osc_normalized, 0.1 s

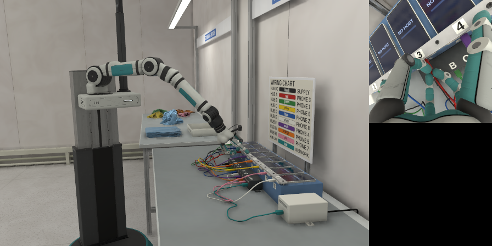R 633 558 940, 21 50 -84, -32 -77 -55, 7, tips 0 -10 132, 107 -35 134, 9 8 133, -9 9 133, -107 -35 134. Base. Camera 1914 -476 1366, -86 48 -16, 49 87 -3

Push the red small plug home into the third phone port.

[0.000, 0.000, 0.000, 0.000, 0.000, 0.000, 0.94, 0.000, 0.000, 0.000, 0.000, 0.000, 0.000, 0.000, 0.000, 0.000, 0.000, 0.000, 0.000, 0.000, 0.000, 0.000, 0.000, 0.000, 0.000]
